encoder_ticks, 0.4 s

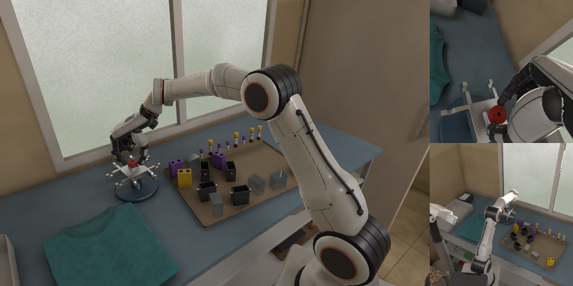R joints 16 35 76 21 53 -79, 781 -96 134, 1 -3 -100, 87 49 0, 21, tips 21 37 177, 22 96 178, 9 63 98, -14 58 88, -31 58 80. Torso joints 512. Base. Camera 121 467 709, 42 -74 -52, -87 -50 1
2226,2449,2911,2282,2648,1150,21,21,37,177,22,96,178,9,63,98,-14,58,88,-31,58,80,512,0,0,2048

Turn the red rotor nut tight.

2226,2450,2910,2281,2648,1150,6,-2,49,177,43,85,178,9,63,98,-14,58,88,-31,58,80,512,0,0,2048
